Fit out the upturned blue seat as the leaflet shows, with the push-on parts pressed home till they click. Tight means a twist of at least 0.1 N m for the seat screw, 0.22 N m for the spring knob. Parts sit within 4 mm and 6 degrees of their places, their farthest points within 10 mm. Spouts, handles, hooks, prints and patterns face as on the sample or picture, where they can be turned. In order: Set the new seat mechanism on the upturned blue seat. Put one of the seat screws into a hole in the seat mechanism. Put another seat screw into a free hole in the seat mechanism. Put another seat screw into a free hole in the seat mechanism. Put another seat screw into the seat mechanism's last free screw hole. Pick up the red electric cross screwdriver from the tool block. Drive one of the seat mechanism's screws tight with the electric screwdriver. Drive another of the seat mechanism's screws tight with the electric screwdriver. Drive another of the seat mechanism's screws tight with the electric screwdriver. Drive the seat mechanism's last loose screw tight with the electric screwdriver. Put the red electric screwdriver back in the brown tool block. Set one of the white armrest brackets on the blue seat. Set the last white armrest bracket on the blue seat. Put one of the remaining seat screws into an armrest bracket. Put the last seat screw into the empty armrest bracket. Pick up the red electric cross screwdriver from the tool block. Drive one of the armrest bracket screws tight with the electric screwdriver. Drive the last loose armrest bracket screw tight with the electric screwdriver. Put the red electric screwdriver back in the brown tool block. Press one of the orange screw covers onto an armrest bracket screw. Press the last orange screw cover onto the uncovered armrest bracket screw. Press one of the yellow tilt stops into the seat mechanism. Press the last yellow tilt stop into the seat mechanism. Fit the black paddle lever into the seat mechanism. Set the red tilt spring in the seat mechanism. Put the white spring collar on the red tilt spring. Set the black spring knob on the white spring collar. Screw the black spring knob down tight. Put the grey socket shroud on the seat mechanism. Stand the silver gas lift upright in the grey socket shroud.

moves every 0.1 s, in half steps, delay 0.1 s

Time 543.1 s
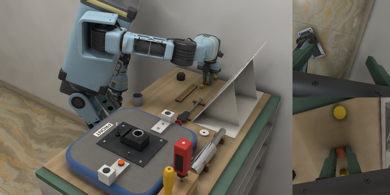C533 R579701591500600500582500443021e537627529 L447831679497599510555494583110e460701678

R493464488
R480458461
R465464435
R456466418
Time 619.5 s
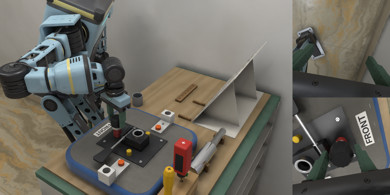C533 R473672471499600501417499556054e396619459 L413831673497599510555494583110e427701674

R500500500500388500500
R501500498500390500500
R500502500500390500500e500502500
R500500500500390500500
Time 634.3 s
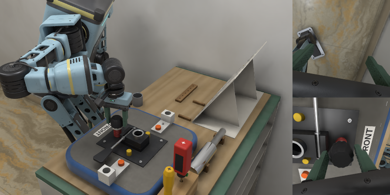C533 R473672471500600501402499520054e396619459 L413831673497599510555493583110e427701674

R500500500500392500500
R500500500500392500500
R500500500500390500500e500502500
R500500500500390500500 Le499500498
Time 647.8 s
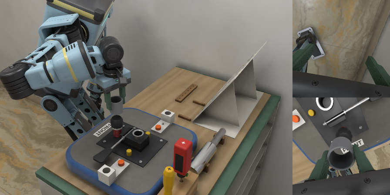C533 R472655473501600502424502435047e398620458 L413831673497599510555494583110e427701674

hold
hold
B503498500
B513491500
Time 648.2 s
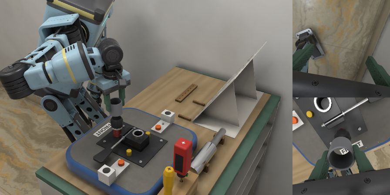C533 R472656473501600502424502435047e398620458 L413831673497599510555494583110e427701674

B526482500
B536476500
B540473500
B536476500
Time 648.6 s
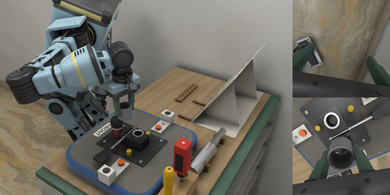C533 R483656464501600502424502435047e407620451 L424831665497599510555494583110e436701667

B526482500
B512492500
hold
hold
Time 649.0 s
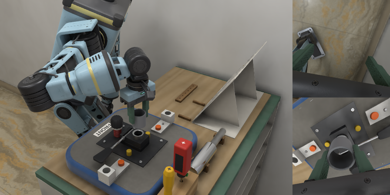C533 R493657456500600502424502435047e418620442 L433831657496599510555493583110e447701658

hold
hold
hold
hold
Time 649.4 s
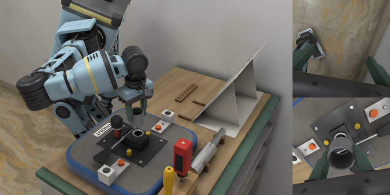C533 R492656457501600502424502435047e418620443 L432831658497599510555494583110e446701659

hold
R500518500
R502536499
R502540499
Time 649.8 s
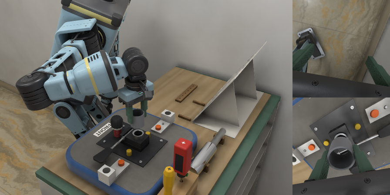C533 R492659458500600502424502435047e417620443 L432831658497599510555494583110e447701659

R500536500
R500522500
R500506500498500499500
R500500500
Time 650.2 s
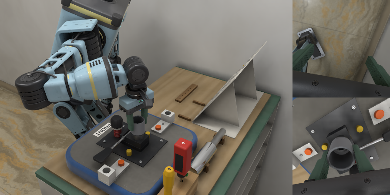C533 R492665457501600502424501435047e416620443 L432831658497599510555494583110e447701659

hold
hold
R500502500
R501504498501500502500
R501510498
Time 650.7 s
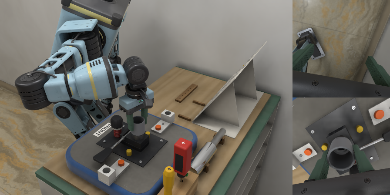C533 R492665457500600501424501435047e416620443 L432831658497599510555494583110e447701659

R502516501
R500518500
R500518500
R500516500
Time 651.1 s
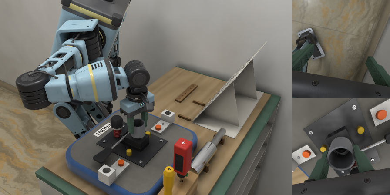C533 R492668457499600502424501435047e417619443 L432831658497599510555494583110e447701659

R500514500
R500510500
hold
R500502500
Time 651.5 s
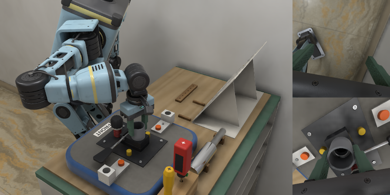C533 R492671457500600502424501435047e416619443 L432831658497599510555494583110e447701659

R500502500500500500500
R500502500500500500510
hold
hold
hold
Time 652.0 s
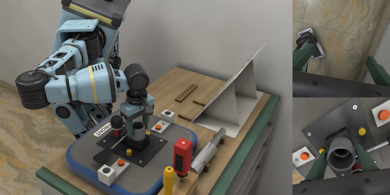C533 R492671457500600502424501435057e416619443 L432831658497599510555494583110e447701659

R500496500
R500480500
R502462501e507506498
R508440500502504501500e516506494
R517428499502512501500e529500492 Le501500502
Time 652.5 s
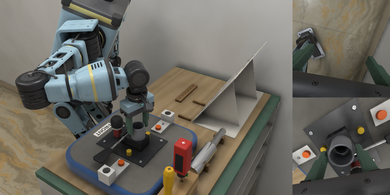C533 R493665457500600502424501435057e418620443 L433831658497599510555493583110e446701658

R534448500506522502500
R548478500508530502508
R555504498510532503500
R556518496510534503500
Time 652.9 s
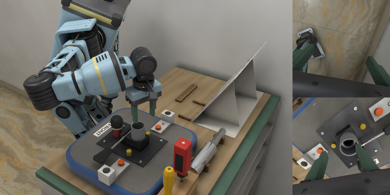C533 R501656457499600506414502450065e428618441 L432831658497599510555494583110e447701659

R557526496510534503500
R557526498510534503500
R557526498510534503500
R556524496508534502500
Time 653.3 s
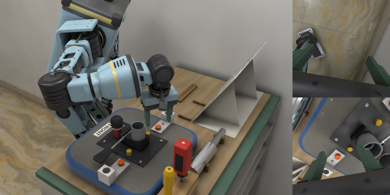C533 R511661457499599513405503470065e436617440 L432831658497599510555494583110e447701659

R556524496508534502500
R555526498509532505500
R555526498508532507500
R557524498508534507500
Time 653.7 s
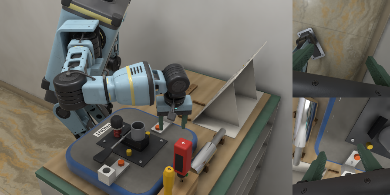C533 R525667456499598521400500498065e450618440 L432831658497599510555494583110e447701659

R557524498509534505500
R555524498508532507500
R556524496508532507500e557498511
R557526496510534509500
